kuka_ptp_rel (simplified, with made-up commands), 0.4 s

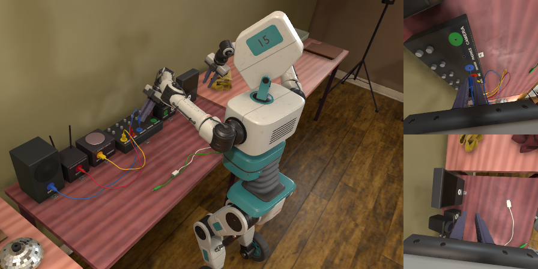R joints 116 38 -99 104 -87 83 -34, 517 -150 252, 35 0 -94, -92 -18 -35, 26. L joints 96 2 -117 45 85 -101 -50, 598 227 123, -1 61 -79, -100 -2 0, 13. Torso joints 321. Base. Camera -583 1074 1180, 52 -59 -61, -68 -72 11

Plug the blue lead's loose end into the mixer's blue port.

L: PTP_REL {A1 -1.17, A2 -0.18, A3 -0.08, A4 -0.48, A5 -0.53, A6 0.75, A7 0.28}
L: GRIP(0.0)
